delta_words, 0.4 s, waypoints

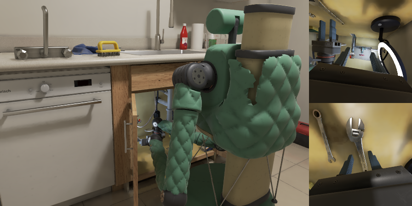R 42 850 1647, 5 100 -5, -74 0 -68, 44. L -60 744 1517, -34 45 82, -94 -9 -34, 60. Base. Camera 906, 0 28 96, 100 -1 0

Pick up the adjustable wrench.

R right 1 down 45 away 2 ccw 1 L right 0 tipaway 0 B500500500
